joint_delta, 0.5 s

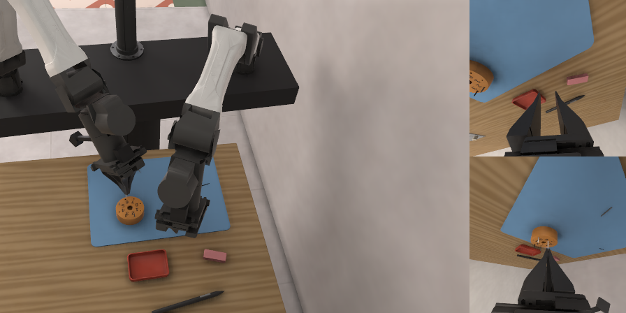R joints 33 16 120 6 91 1, 415 -73 861, 53 33 -79, -52 85 0, 1. L joints 31 56 49 52 94 1, 532 31 856, 36 -13 -92, 47 88 6, 28. Camera 1024 -130 1732, -58 28 -77, 28 95 14

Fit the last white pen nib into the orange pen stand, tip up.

R500501501502497491499
